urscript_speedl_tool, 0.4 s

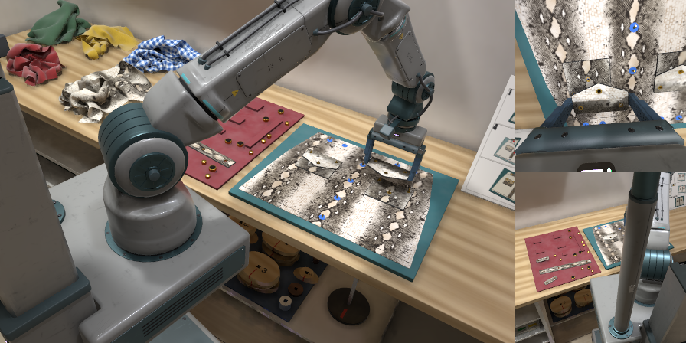R 348 645 842, 0 100 0, -83 0 55, 103. Base. Camera 712, 2 62 78, 100 -4 0

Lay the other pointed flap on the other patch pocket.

speedl(in_tool([0.003, -0.042, 0.005, 0.00, 0.00, -0.01]), a=5)
rq_move(42)
set_base([0.000, 0.000, 0.000])
